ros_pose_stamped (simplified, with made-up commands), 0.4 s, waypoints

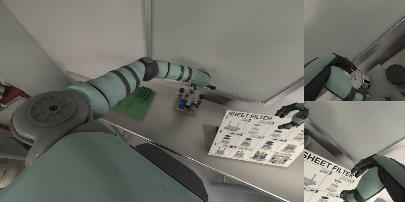R 444 -269 336, 0 -1 -100, 100 1 0, 43, tips 12 12 104, 18 67 105, 3 67 106. L 610 58 163, 0 -1 -100, -95 -31 0, 51, tips 13 -8 104, 18 -72 105, 3 -72 106. Base. Head 33 54. Camera 56 39 675, 50 32 -81, 54 -84 0
right_pose: {position: {x: 0.4436, y: -0.2693, z: 0.3359}, orientation: {x: 0.705, y: 0.710, z: -0.002, w: 0.002}}
right_gripper: {position: 0.0426}
right_thumb: {thumb_x: 0.0124, thumb_y: 0.0115, thumb_z: 0.1042}
right_index: {index_x: 0.0177, index_y: 0.0668, index_z: 0.1049}
right_middle: {middle_x: 0.0031, middle_y: 0.0668, middle_z: 0.1056}
left_pose: {position: {x: 0.6102, y: 0.0580, z: 0.1634}, orientation: {x: 0.810, y: -0.586, z: 0.002, w: 0.003}}
left_gripper: {position: 0.0508}
left_thumb: {thumb_x: 0.0132, thumb_y: -0.0082, thumb_z: 0.1045}
left_index: {index_x: 0.0181, index_y: -0.0717, index_z: 0.1053}
left_middle: {middle_x: 0.0031, middle_y: -0.0716, middle_z: 0.1056}
base: {forward: 0.0000, left: 0.0000, turn_left: 0.000}
head: {pan: 0.568, tilt: 0.934}

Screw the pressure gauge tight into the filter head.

right_pose: {position: {x: 0.4438, y: -0.2701, z: 0.3357}, orientation: {x: 0.705, y: 0.710, z: -0.002, w: 0.002}}
right_gripper: {position: 0.0427}
right_thumb: {thumb_x: 0.0126, thumb_y: 0.0112, thumb_z: 0.1042}
right_middle: {middle_x: 0.0026, middle_y: 0.0674, middle_z: 0.1055}
left_pose: {position: {x: 0.6098, y: 0.0565, z: 0.1632}, orientation: {x: 0.917, y: -0.400, z: -0.001, w: -0.003}}
left_gripper: {position: 0.0360}
left_thumb: {thumb_x: 0.0125, thumb_y: -0.0161, thumb_z: 0.1045}
left_index: {index_x: 0.0179, index_y: -0.0635, index_z: 0.1054}
left_middle: {middle_x: 0.0038, middle_y: -0.0621, middle_z: 0.1057}
head: {pan: 0.567, tilt: 0.934}
